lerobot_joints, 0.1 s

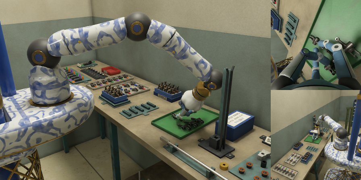R joints 37 70 -2 63 33 77 37, 528 -203 41, 0 64 -77, -2 -77 -64, 23, tips 0 28 102, 13 8 147, -13 7 147. Torso joints 523. Base. Camera -178 -898 539, 53 77 -37, 81 -58 -4
{"j1.pos": 36.9, "j2.pos": 69.8, "j3.pos": -1.9, "j4.pos": 62.7, "j5.pos": 33.2, "j6.pos": 77.2, "j7.pos": 36.8, "grip.pos": 16, "thumb_x.pos": 0.0, "thumb_y.pos": 28.2, "thumb_z.pos": 102.4, "index_x.pos": 13.4, "index_y.pos": 7.8, "index_z.pos": 146.6, "middle_x.pos": -13.5, "middle_y.pos": 7.5, "middle_z.pos": 146.7, "t1.pos": 523.4, "forward.pos": 0.0, "left.pos": 0.0, "turn_left.pos": 0.0}

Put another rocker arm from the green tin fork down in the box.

{"j1.pos": 36.9, "j2.pos": 72.0, "j3.pos": -1.8, "j4.pos": 61.0, "j5.pos": 33.0, "j6.pos": 76.8, "j7.pos": 36.3, "grip.pos": 16, "thumb_x.pos": 0.0, "thumb_y.pos": 28.0, "thumb_z.pos": 102.2, "index_x.pos": 13.2, "index_y.pos": 7.8, "index_z.pos": 146.6, "middle_x.pos": -13.6, "middle_y.pos": 7.6, "middle_z.pos": 146.2, "t1.pos": 523.5, "forward.pos": 0.1, "left.pos": 0.2, "turn_left.pos": 0.0}
